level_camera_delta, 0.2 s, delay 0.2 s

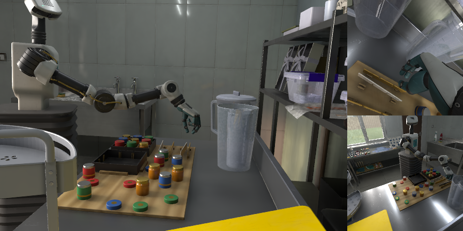R 91 320 1381, -1 100 1, 99 1 -12, 12, tips 15 33 125, 24 60 126, 6 60 126, -10 40 66, -22 39 59. Base. Camera 1253, 1 18 98, 100 -3 0

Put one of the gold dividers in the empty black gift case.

R499498517499499499499t500500500i500500500m500500500r500500500l500500500 B500500500
